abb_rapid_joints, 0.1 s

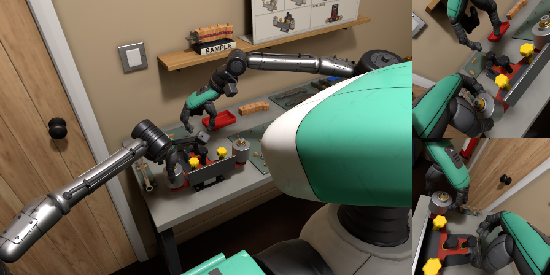R joints 118 31 -98 88 109 -56 -5, 552 7 172, 1 0 -100, 49 87 1, 40, tips 15 19 124, 24 74 125, 6 74 126, -10 40 66, -21 39 59. L joints 128 61 -111 126 77 -59 49, 478 134 122, 0 0 -100, -93 36 0, 45, tips 15 -15 125, 24 -76 125, 7 -75 125, -10 -40 60, -21 -39 54. Torso joints 221. Base. Camera -24 263 627, 71 -34 -62, -46 -88 -5
T_ROB_R: MoveAbsJ [118.4,31.2,-98.0,88.0,109.4,-55.6,-5.3], vmax, fine, tool0;
T_ROB_R: g_MoveTo 40.3;
T_ROB_R: Set_thumb [14.9,19.1,124.2];
T_ROB_R: Set_index [23.5,74.4,125.1];
T_ROB_R: Set_middle [6.2,74.4,125.7];
T_ROB_R: Set_ring [-10.0,40.0,66.4];
T_ROB_R: Set_little [-21.1,38.6,59.2];
T_ROB_L: MoveAbsJ [128.3,60.5,-110.8,125.5,77.2,-59.3,49.3], vmax, fine, tool0;
T_ROB_L: g_MoveTo 45.1;
T_ROB_L: Set_thumb [15.0,-15.4,124.5];
T_ROB_L: Set_index [23.9,-76.0,125.5];
T_ROB_L: Set_middle [6.7,-74.9,125.4];
T_ROB_L: Set_ring [-9.6,-40.0,60.1];
T_ROB_L: Set_little [-21.0,-39.4,54.2];
Set_torso [220.8];
Set_base [0.0,0.0,0.0];

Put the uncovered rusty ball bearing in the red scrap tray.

T_ROB_R: MoveAbsJ [118.4,31.4,-98.0,88.3,109.3,-55.6,-5.1], vmax, fine, tool0;
T_ROB_R: Set_thumb [15.0,19.0,124.2];
T_ROB_R: Set_index [23.5,74.5,124.9];
T_ROB_R: Set_ring [-10.1,40.1,66.6];
T_ROB_R: Set_little [-20.8,38.6,59.2];
T_ROB_L: MoveAbsJ [129.6,60.5,-109.1,125.2,79.7,-60.9,48.2], vmax, fine, tool0;
T_ROB_L: g_MoveTo 30.4;
T_ROB_L: Set_thumb [19.0,-57.3,110.3];
T_ROB_L: Set_index [21.1,-52.1,119.4];
T_ROB_L: Set_middle [6.0,-53.1,117.9];
T_ROB_L: Set_ring [-9.6,-41.0,57.1];
T_ROB_L: Set_little [-21.0,-40.4,52.2];
